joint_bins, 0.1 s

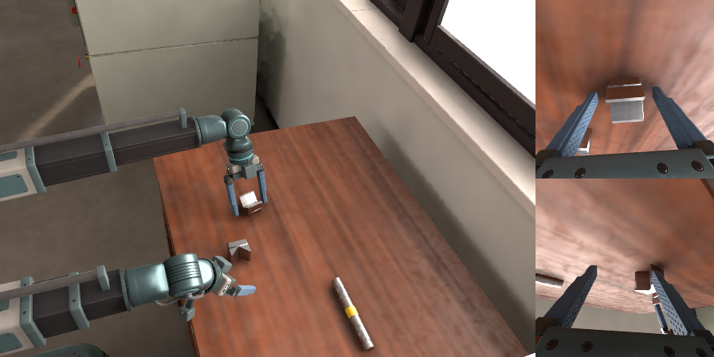R joints 0 51 51 23 -59 -39, 676 -89 905, 52 33 -79, -54 84 0, 80. L joints 4 134 178 20 -86 -80, 783 145 870, 9 -33 -94, 96 26 0, 80. Torso joints 605. Camera 511 -632 1816, 26 65 -72, 95 -32 6

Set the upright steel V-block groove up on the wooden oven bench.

128 128 128 128 128 128 255 128 128 128 128 128 128 127 128
